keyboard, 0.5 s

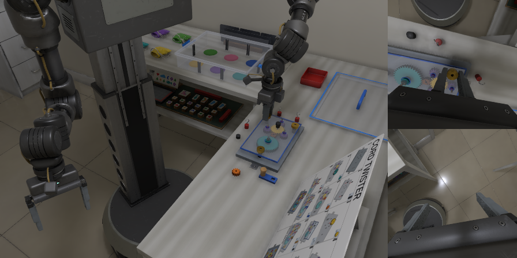R -362 694 504, 4 97 -26, -80 -13 -58, 110. L 237 737 946, 0 100 0, 56 0 83, 25. Base. Camera 789, -3 64 77, 100 4 0

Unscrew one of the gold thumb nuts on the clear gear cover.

L> e44 z15
